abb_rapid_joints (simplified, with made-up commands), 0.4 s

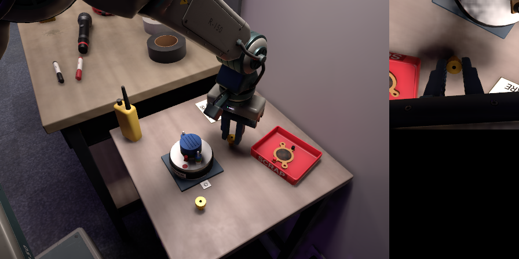R joints 26 47 20 89 -20 48 -16, 621 -120 32, 0 0 -100, -32 95 0, 21. Torso joints 360. Base. Camera 281 -396 511, 44 53 -73, 75 -66 -2
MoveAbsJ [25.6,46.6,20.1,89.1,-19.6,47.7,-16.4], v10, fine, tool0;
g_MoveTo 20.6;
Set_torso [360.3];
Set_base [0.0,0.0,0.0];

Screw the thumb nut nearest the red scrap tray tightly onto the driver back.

MoveAbsJ [26.0,45.7,20.7,89.3,-19.6,48.4,-17.8], v10, fine, tool0;
g_MoveTo 0.3;
